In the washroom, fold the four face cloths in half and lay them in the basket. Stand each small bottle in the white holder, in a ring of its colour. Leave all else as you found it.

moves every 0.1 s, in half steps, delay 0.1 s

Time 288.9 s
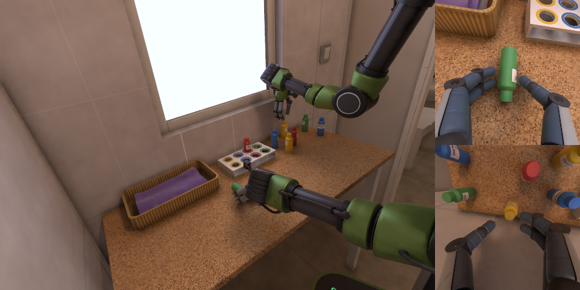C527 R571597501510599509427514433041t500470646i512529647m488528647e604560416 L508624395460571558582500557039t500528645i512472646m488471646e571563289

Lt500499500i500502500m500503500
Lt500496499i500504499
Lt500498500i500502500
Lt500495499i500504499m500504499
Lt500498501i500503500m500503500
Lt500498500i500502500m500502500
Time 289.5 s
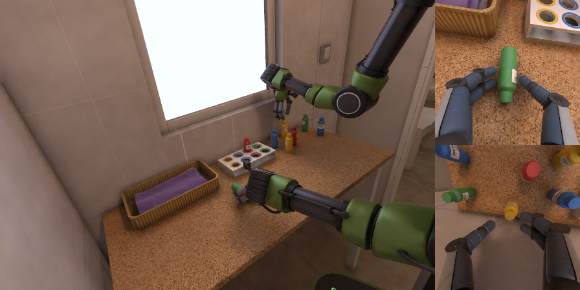C527 R571597501510599509427514433041t500470646i512529647m488528647e604560416 L508624395460571558582500557036t500527645i512474646m488474646e571563289

Lt500493499i500506499m500506499
Lt500498500i500501500m500502500
Lt500494498i500505499m500505499
Lt500490497i500507498m500509498
Lt500486495i500510497m500512496
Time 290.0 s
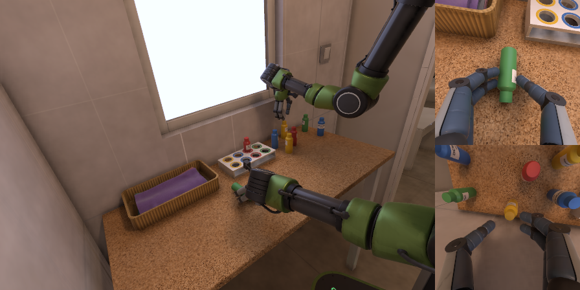C527 R571597501510599509427514433041t500470646i512529647m488528647e604560416 L508624395460571558582500557028t500523645i512478646m488477646e571563289

hold
Lt500487496i500509498m500514496
Lt500492498i500505499m500510498
hold
hold
Lm500510497
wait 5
L500500497
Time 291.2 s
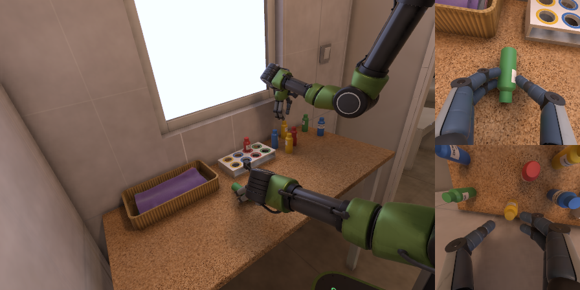C527 R571597501510599509427514433041t500470646i512529647m488528647e604560416 L508624395460571558582500557024t500521644i512481645m488478647e571563289

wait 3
L500490497
L500478497
L500468497
L501466498
L501468498500502503500
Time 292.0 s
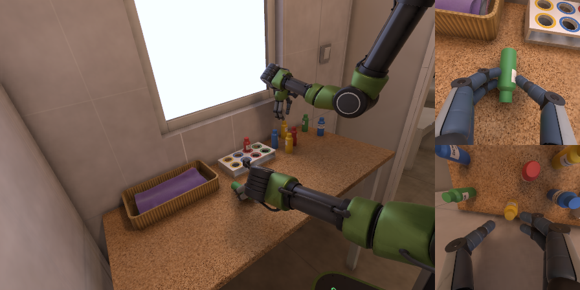C527 R571597501510599509427514433041t500470646i512529647m488528647e604560416 L508621395460571558582500557024t500521644i512481645m488478646e572563289

L503470500500504507500
L503472500499508512500t500491497
L504474501497510518500t500489496i500506498m500512496
L506476502496514519500t500487496i500507498m500513496
L508476503497514522500i500508497m500514495
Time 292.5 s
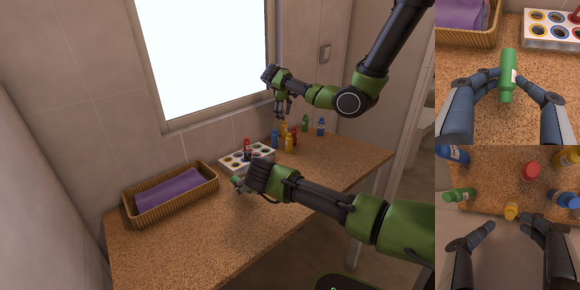C527 R571597501510599509427514433041t500470646i512529647m488528647e604560416 L508615395458569559584505554024t500521644i512481645m488478646e572563287

L509478504497516522500t500486495
L511480505497516525500m500515495
L511480508497516525500
L511482508496516524500t500489497i500506499m500513496
L510482507496518524500t500491498i500504499m500511497
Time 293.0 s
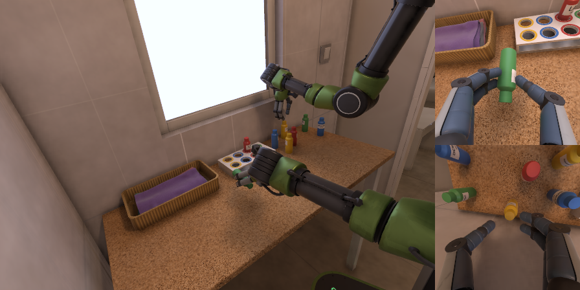C527 R571597501510599509427514433041t500470646i512529647m488528647e604560416 L510611396453563562587522544023t500521644i512482645m488478646e573563286

L511484505496520524500
L513486506497520525500
L511486508497520525500
L512486511496520527500
L512486511496520527500
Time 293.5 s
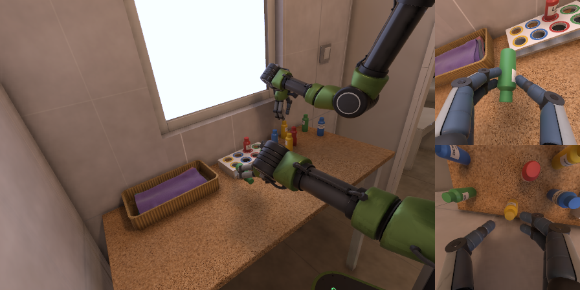C527 R571597501510599509427514433041t500470646i512529647m488528647e604560416 L512607398451556567587539530024t500521645i512482646m488478646e573562284

L512488511496520527500
L513488509496520527500
L513490509495522528500
L514490512497522529500
L514490512497522529500
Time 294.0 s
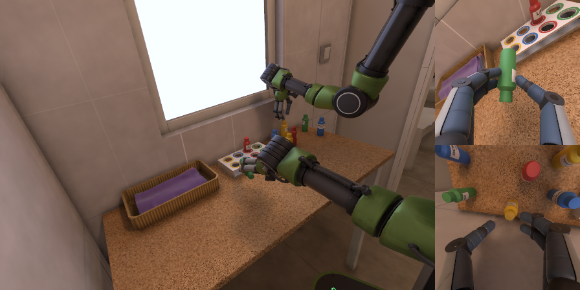C527 R571597501510599509427514433041t500470646i512529647m488528647e604560416 L515605401452548573581557516024t500521645i512482646m488478646e572562284

L514490512497522529500
L514490512495522528500
L514490512495524528500
L512490514495524528500
L512490514495524528500
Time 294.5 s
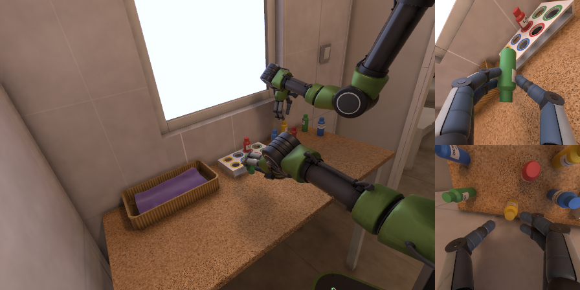C527 R571597501510599509427514433041t500470646i512529647m488528647e604560416 L517603404455541579568574501024t500521645i512482646m488478646e571563283

L512490514495524528500
L512492514495524528500
L512492514495524528500
L512492514495524528500
L512492514494524530500
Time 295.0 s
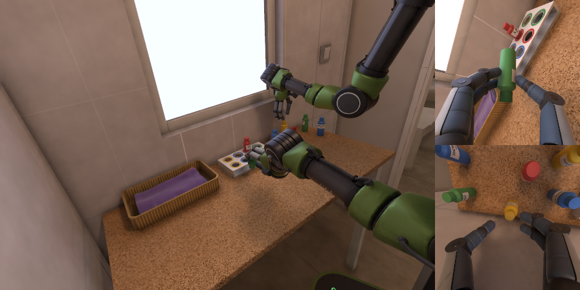C527 R571597501510599509427514433041t500470646i512529647m488528647e604560416 L520601408462535586549586486024t500521645i512482646m488478646e569563284

L514492515494526530500
L513492516492526529500
L513492516493526527500
L513494516493524527500
L515494518494524530500
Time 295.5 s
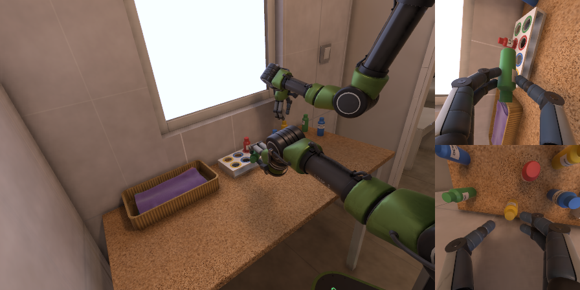C527 R571597501510599509427514433041t500470646i512529647m488528647e604560416 L523599412473532591523594474024t500521645i512482646m488478646e568563287

L513492519494524530500
L512490521492526529500
L512492521492526529500
L512492521492526529500
L512494521492524529500
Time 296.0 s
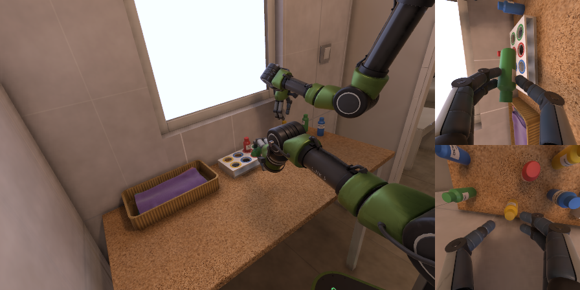C527 R571597501510599509427514433041t500470646i512529647m488528647e604560416 L526598417482532593499594467024t500521645i512482646m488478646e566564290

L511492522492524529500
L512494521492524529500
L512494521493524527500
L511496522493524527500t500489496i500505499m500512496
L511496522492524529500t500487495i500506498m500513495
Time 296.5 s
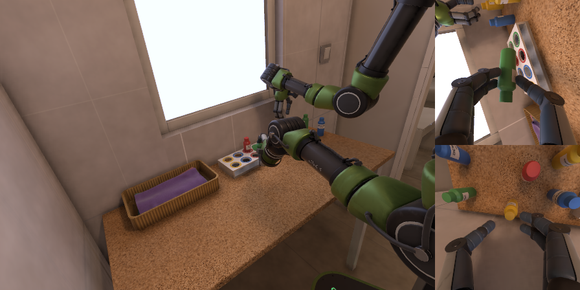C527 R571597501510599509427514433041t500470646i512529647m488528647e604560416 L528597422493535593472589464024t500521645i512482646m488478646e564564294

L511496522491524528500t500485495i500507498m500514495
L511494522491522528500t500486495i500508498
L510496521491522528500m500515495
L510496521491522528500
L510496521491522528500
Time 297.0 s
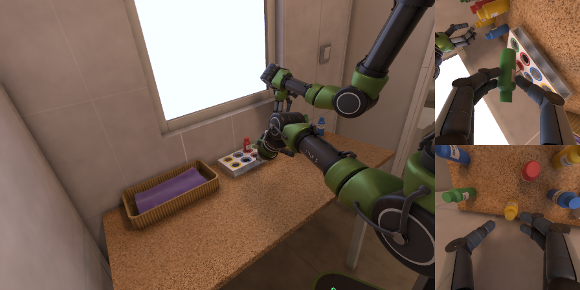C527 R571597501510599509427514433041t500470646i512529647m488528647e604560416 L531597428502542591446577466023t500521645i512482646m488478646e562564300

L510496521491522528500
L510496521492522526500
L508496523492522526500
L508496523492522526500
L508496523492520526500
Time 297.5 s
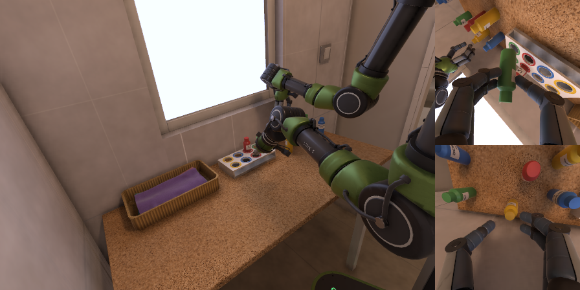C527 R571597501510599509427514433041t500470646i512529647m488528647e604560416 L533596432507549587428563471023t500521645i512482646m488478646e561564305

L508498520492518526500
L507496522492518526500
L507498522490518525500
L507498522490518525500
L507498522490516525500
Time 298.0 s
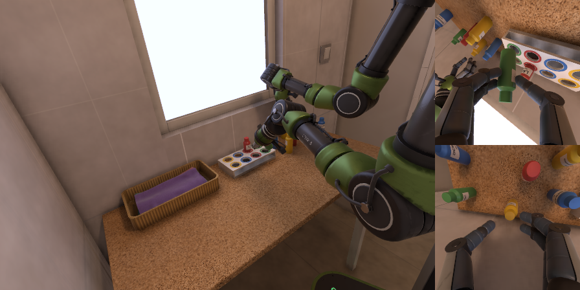C527 R571597501510599509427514433041t500470646i512529647m488528647e604560416 L534596438510556582414546479023t500521645i512482646m488478646e560563311

L505500521490516525500
L504498522491516523500
L505500521491516523500
L505500521492516521500
L505500521492516521500
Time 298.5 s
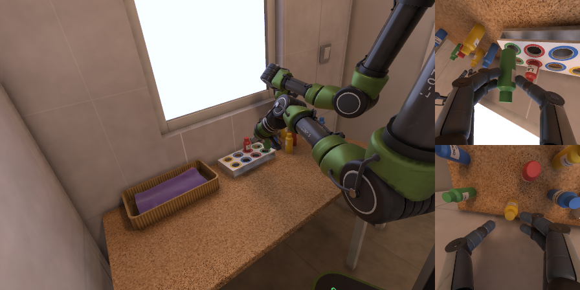C527 R571597501510599509427514433041t500470646i512529647m488528647e604560416 L535597443509564576405528487023t500521645i512482646m488478646e560562317

L505500521492514521500
L507500522492514521500
L505504521492512519500
L505506521494510515500
L505514521495508514500
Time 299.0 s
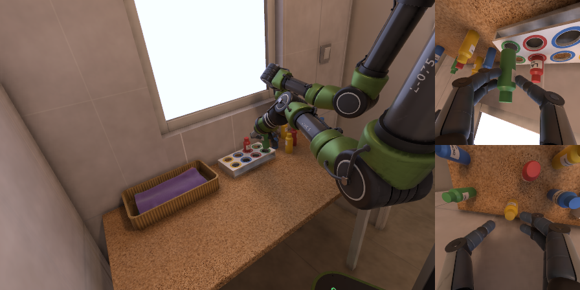C527 R571597501510599509427514433041t500470646i512529647m488528647e604560416 L536597448506570571401512497023t500521645i512482646m488478646e560561323

L505518521496508512500
L505520521496508512500
L505520518496508512500
L504514512
hold
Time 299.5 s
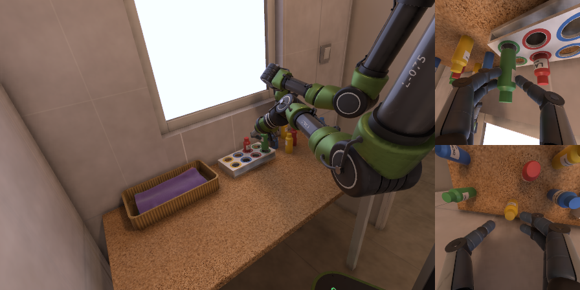C527 R571597501510599509427514433041t500470646i512529647m488528647e604560416 L537602453504573568400502503023t500521645i512482646m488478646e560559328

Lt500489496i500506498m500513496
Lt500491498i500504499m500511497
hold
Lt500491497
hold
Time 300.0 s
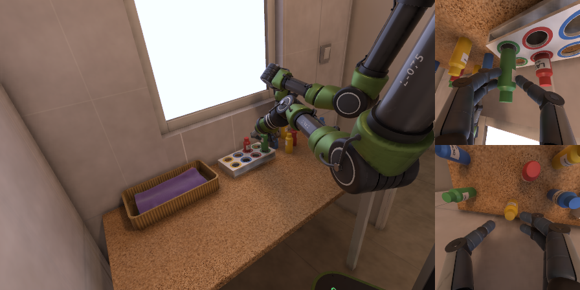C527 R571597501510599509427514433041t500470646i512529647m488528647e604560416 L537603454503573568400500504024t500521645i512482646m488478646e560559329

L502500497499500502500
L503500495495500504500
L505500493
L503500495
L502502497499500502500
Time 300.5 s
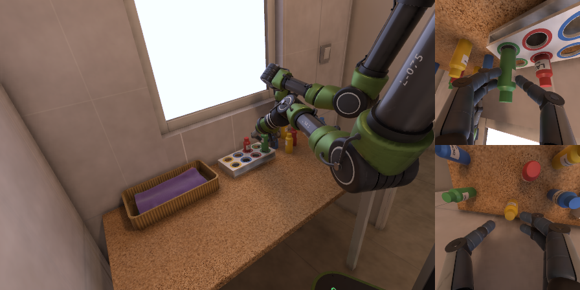C527 R571597501510599509427514433041t500470646i512529647m488528647e604560416 L538603454502575566400499504024t500521645i512482646m488478646e560559330

L500506497
L500508497
L500510497
L501510498
L501510498
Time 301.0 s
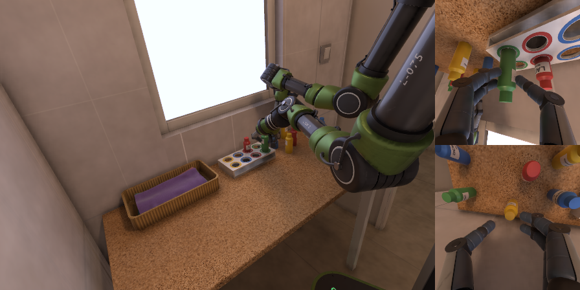C527 R571597501510599509427514433041t500470646i512529647m488528647e604560416 L538605453501575566400498504024t500521645i512482646m488478646e561559330

L502510497
L501510496
L501512496
L500512497
L500512497
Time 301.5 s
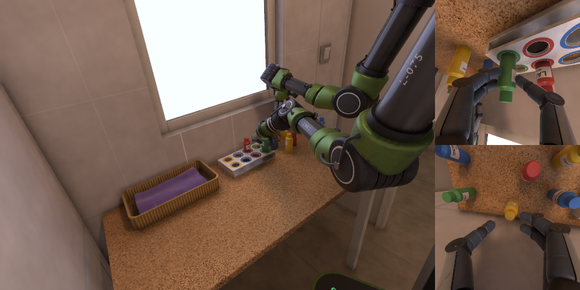C527 R571597501510599509427514433041t500470646i512529647m488528647e604560416 L538607453502575566400499504024t500521645i512482646m488478646e561559330

L501510498
L501510498
L501512498
L500512497
L500512497
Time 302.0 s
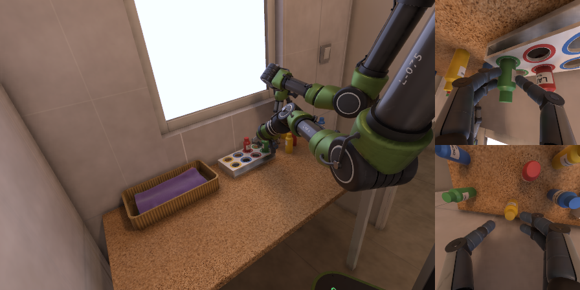C527 R571597501510599509427514433041t500470646i512529647m488528647e604560416 L538611454501575566400498504024t500521645i512482646m488478646e561559330

L500510497
L501514496
L501498496t500489496i500506497m500512496
Li500506498
hold
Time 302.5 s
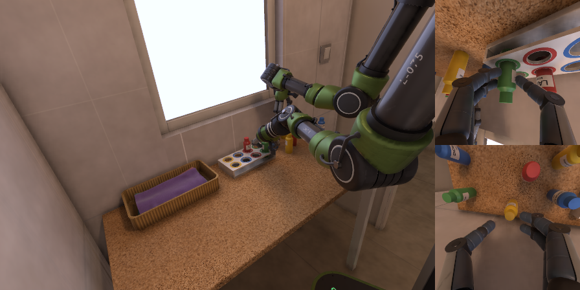C527 R571597501510599509427514433041t500470646i512529647m488528647e604560416 L538612454501575566400499504023t500521645i512482646m488478646e560559330

L501498498
hold
hold
Lt500495498i500503499m500506498
Lt500499500i500501500m500501500
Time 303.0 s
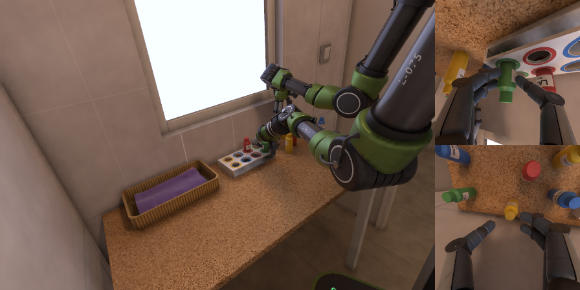C527 R571597501510599509427514433041t500470646i512529647m488528647e604560416 L538611453501575566400499504023t500521645i512482646m488478646e560559330

Lt500501500i500498500m500499500
Lt500502500i500497500m500498500
Lm500498500
hold
Lt500504500i500494500m500496500
Lt500505500
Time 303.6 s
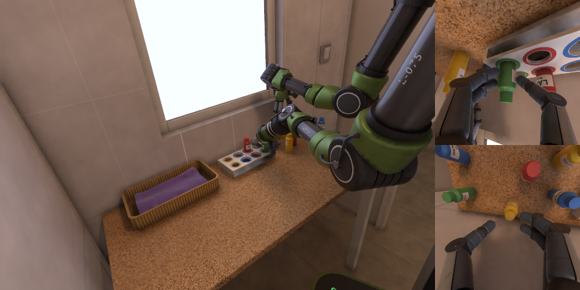C527 R571597501510599509427514433041t500470646i512529647m488528647e604560416 L538611454501575566400499504029t500524645i512479646m488476646e560559330

Li500494501
Lt500503501
L501496496t500503501i500496501m500497500
Lm500498500
L501488488
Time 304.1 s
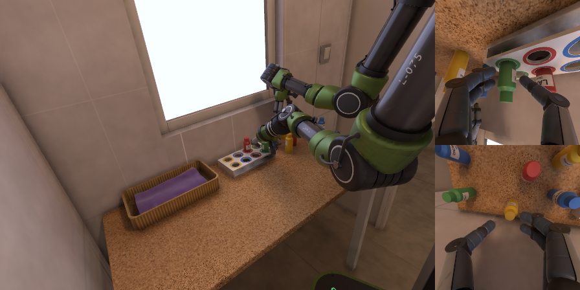C527 R571597501510599509427514433041t500470646i512529647m488528647e604560416 L538611453501575566400499504042t500530646i512471647m488471647e560559330

L502476480
L502464470
L501460464
L497458459
L494460457
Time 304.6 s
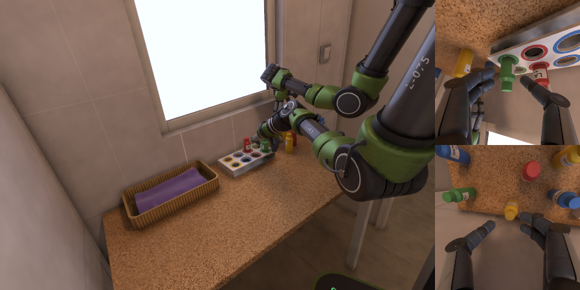C527 R571597501510599509427514433041t500470646i512529647m488528647e604560416 L538605449501575566400498504043t500530646i512471647m488470647e561560326

L490460452t500508500i500492500m500492500
L486460446t500509500i500491500
L481460440
L476460437m500496500
L470462435
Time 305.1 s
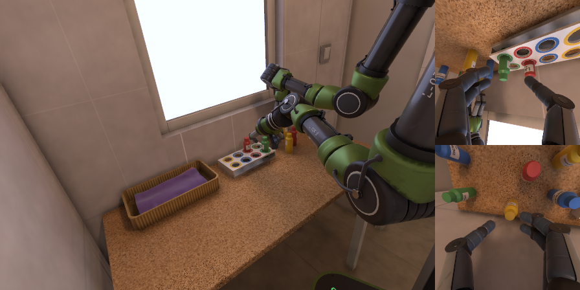C527 R571597501510599509427514433041t500470646i512529647m488528647e604560416 L535597438502575566400499504058t500539646i512463647m488463647e561563316

L466464433
L462468432
L458472434
L453476438500498500500
L449480440500494500500
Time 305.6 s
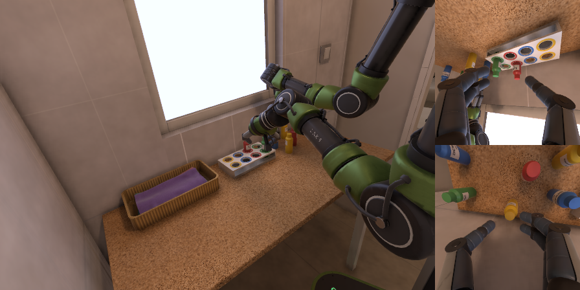C527 R571597501510599509427514433041t500470646i512529647m488528647e604560416 L527590423502575566400499504060t500539646i512462647m488462647e562564304

L448484442497492500500
L447486443496490499500
L446486445496488499500
L444486444496486499500
L442488443496488499500
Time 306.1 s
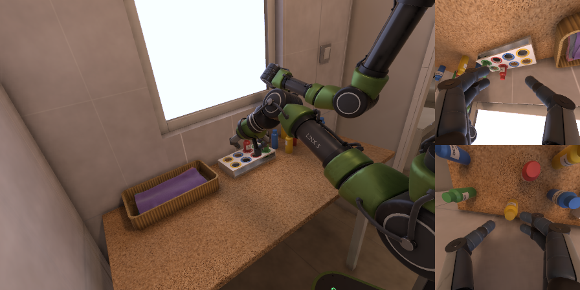C527 R571597501510599509427514433041t500470646i512529647m488528647e604560416 L515586411498577564400499497060t500539646i512462647m488462647e563564297

L441488444497488500500
L438490445497488500500
L440490446497488500500
L438490445496488499500
L440492446496488499500
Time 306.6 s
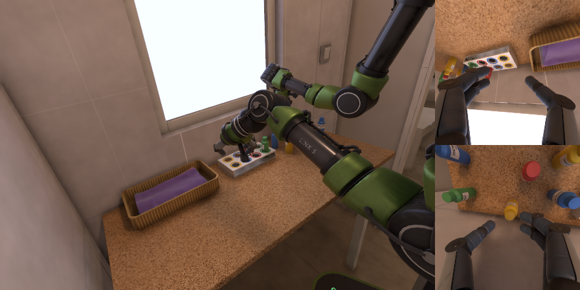C527 R571597501510599509427514433041t500470646i512529647m488528647e604560416 L502584399493578562401500488060t500539646i512462647m488462647e565564295

L439492448496488499500
L439494450496488499500
L439494450497490500500
L440494453497490500500
L442494454497490500500
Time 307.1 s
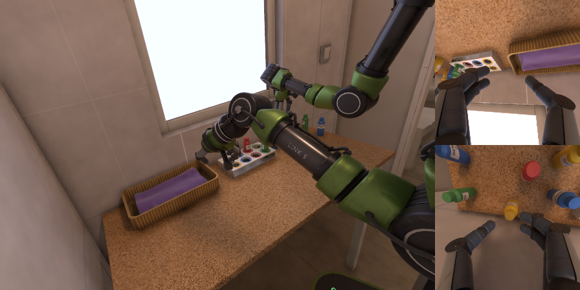C527 R571597501510599509427514433041t500470646i512529647m488528647e604560416 L488583388488580559402500481060t500539646i512462647m488462647e565564296

L442496457497490500500
L445496459497490500500
L447498461497492500500
L449498465496492499500
L452498467497492500500
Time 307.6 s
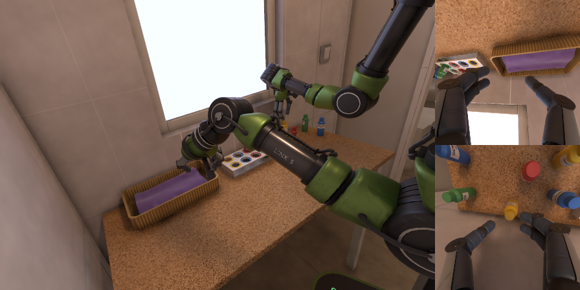C527 R571597501510599509427514433041t500470646i512529647m488528647e604560416 L476583380485581556403500474060t500539646i512462647m488462647e563564298

L464496475
L480498483500496500500
hold
hold
hold
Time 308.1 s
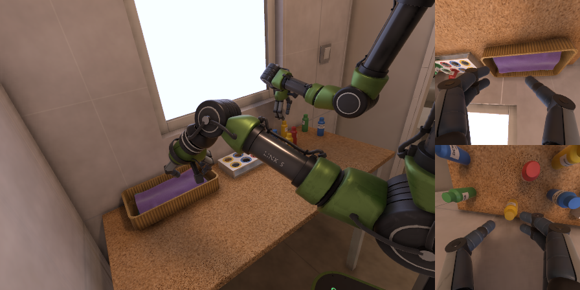C527 R571597501510599509427514433041t500470646i512529647m488528647e604560416 L469582376483582555404500471060t500539646i512462647m488462647e561564300

R503506500498500506500t500501500i500499500
R504514501498500510500
R507522500497500518500t500504499i500497499m500497499
R507526500496500519500t500503500i500496500m500496500
R506530499497500518500i500498500m500498500
R503530500498500513500t500506499i500495499m500495499
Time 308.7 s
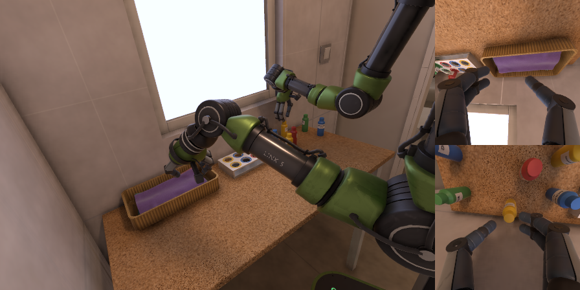C527 R572601501502600507426506433036t500473645i512526646m488527646e606560415 L469582376483582555404500471060t500539646i512462647m488462647e561564300

R501528498t500501500i500499500m500499500
R501524498t500505499i500496499m500496499
Rt500500501i500499501m500499501
R501506498t500503500i500498500m500498500
Rt500499501i500500501m500500501
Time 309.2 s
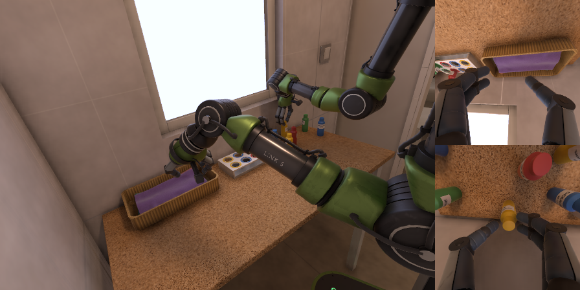C527 R572607501496600506426501433028t500477645i512523646m488523646e608561413 L469582376483582555404500471060t500539646i512462647m488462647e561564300

Rt500502500i500497500m500497500
Rt500503499
Rt500502500
Rt500504499i500497499m500497499
Rt500502501i500497500m500497500
Rt500502500i500498500m500498500
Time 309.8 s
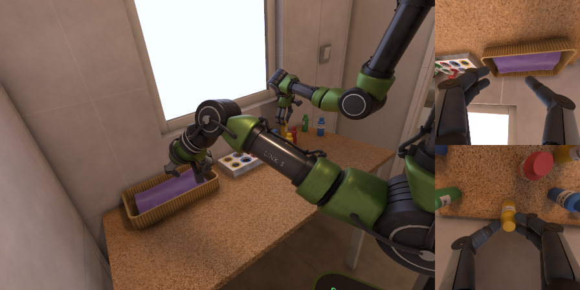C527 R572607501496600506426502433021t500481645i512519646m488519646e608561413 L469582376483582555404500471060t500539646i512462647m488462647e561564300

Rt500505498i500495499m500495499
Rt500502500i500499500m500499500
Rt500505499i500497499m500497499
Rt500497501i500501501m500500501
Rt500502499i500498499m500498499
Rt500505497i500494498m500495498
Rt500510496i500491497m500492497
Rm500493498
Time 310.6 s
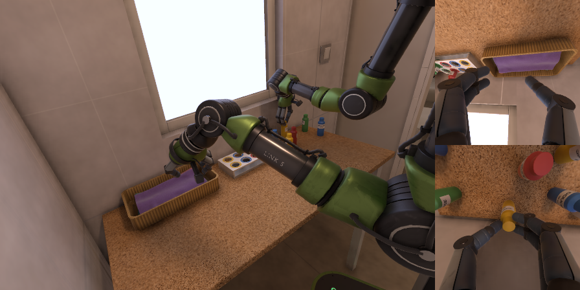C527 R572607501496600506426502433014t500484644i512516646m488515645e608561413 L470582376483582555404500471060t500539646i512462647m488462647e561564300

hold
hold
Rm500493498
hold
Rt500509497i500492497
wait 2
R501482498497500500500
R502464497496500502500
R502450497495500504500
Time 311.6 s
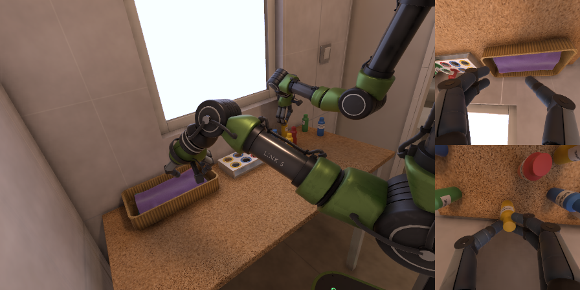C527 R572606501496600506426501433011t500486644i512515646m488514646e608561414 L470582376483582555404500471060t500539646i512462647m488462647e561564300

R502444494495500504500
R500440493496496502500
R497436491499490502500
R490432486499484502500
R485430480499480502500
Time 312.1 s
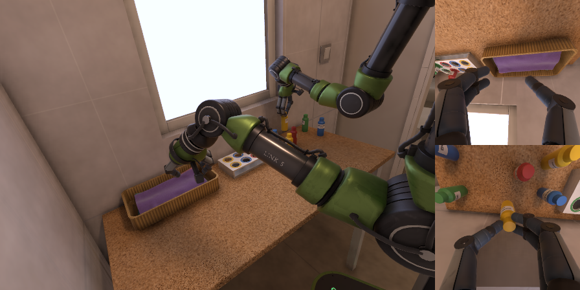C527 R572593500494600503428498430011t500486644i512515646m488514646e607560415 L470582376483582555404500471060t500539646i512462647m488462647e561564300

R478430475500478500500
R473436472500476500500
R468448468500474500500
R464458465498472499500
R457468460500470500500
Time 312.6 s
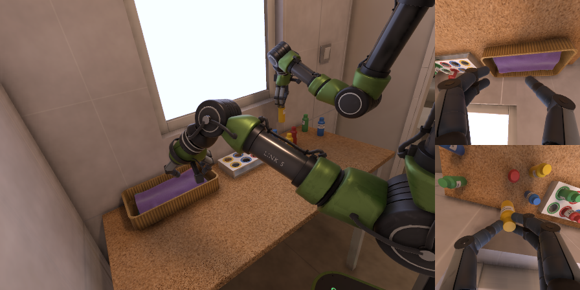C527 R566580494493600502442497419011t500486644i512515646m488514646e605560415 L470582376483582555404500471060t500539646i512462647m488462647e561564300

R449470457500468500500m500492497
R443476453500468500500
R436478448500466500500
R433482446499466502500
R430486446499466502500
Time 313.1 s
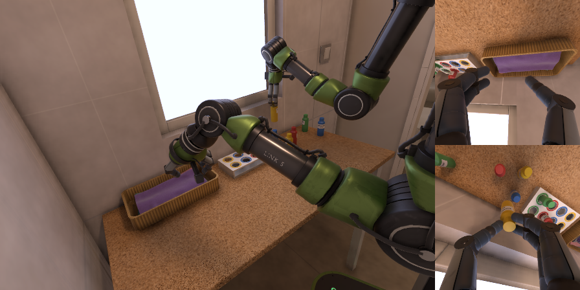C527 R554575485494600500463498407011t500486644i512515646m488514646e603560413 L469582376483582555404500471060t500539646i512462647m488462647e561564300

R429492448499474502500
R429496451500484500500
R429498451
R429498451
R428498450
